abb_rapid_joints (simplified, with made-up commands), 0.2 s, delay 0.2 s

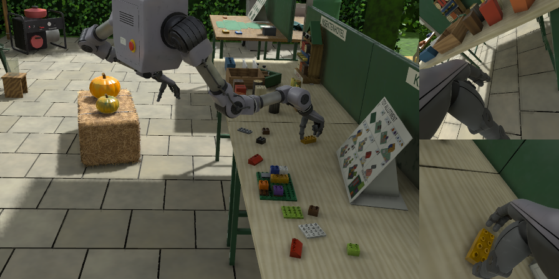R joints 30 -2 65 -4 -58 2, 655 -252 33, 0 0 -100, 100 -2 0, 70, tips 14 4 124, 24 89 125, 5 89 125, -11 40 66, -27 38 59. L joints -39 59 111 24 -30 37, 344 484 25, 0 0 -100, -100 0 0, 96, tips 15 12 123, 26 -105 124, 5 -106 125, -16 -106 122, -40 -102 103. Torso joints 490. Base. Camera -756 -1563 819, 51 76 -40, 84 -54 4
T_ROB_R: MoveAbsJ [30.3,-2.4,64.6,-3.7,-58.2,2.3], v10, fine, tool0;
T_ROB_R: g_MoveTo 70.0;
T_ROB_R: Set_thumb [14.4,4.2,124.2];
T_ROB_R: Set_index [24.4,89.4,125.1];
T_ROB_R: Set_middle [5.0,89.0,125.0];
T_ROB_R: Set_ring [-11.3,40.0,66.2];
T_ROB_R: Set_little [-27.1,38.0,59.1];
T_ROB_L: MoveAbsJ [-39.3,58.8,110.6,24.0,-30.0,37.0], v10, fine, tool0;
T_ROB_L: g_MoveTo 96.0;
T_ROB_L: Set_thumb [15.0,12.0,123.1];
T_ROB_L: Set_index [25.9,-105.4,124.4];
T_ROB_L: Set_middle [5.0,-106.2,125.3];
T_ROB_L: Set_ring [-16.1,-106.3,121.7];
T_ROB_L: Set_little [-39.7,-102.0,103.2];
Set_torso [489.9];
Set_base [0.0,0.0,0.0];

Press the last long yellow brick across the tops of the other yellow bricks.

T_ROB_R: MoveAbsJ [30.4,-2.3,62.2,-3.8,-55.8,2.5], v50, fine, tool0;
T_ROB_R: g_MoveTo 57.9;
T_ROB_R: Set_thumb [15.4,10.2,124.2];
T_ROB_R: Set_index [23.3,82.0,125.1];
T_ROB_R: Set_middle [5.0,83.1,125.0];
T_ROB_R: Set_ring [-11.4,39.7,66.2];
T_ROB_R: Set_little [-27.4,37.9,58.8];
Set_base [-0.1,-0.1,0.0];
